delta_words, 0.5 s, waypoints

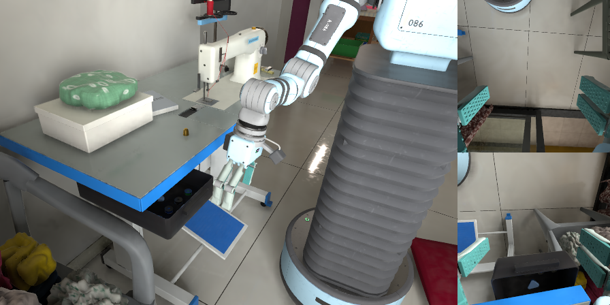R 41 452 560, -14 98 -12, -47 -18 -87, 120. L 514 269 301, 0 100 0, 91 0 -41, 120. Camera 552, 3 52 85, 100 -6 0

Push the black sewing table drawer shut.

done
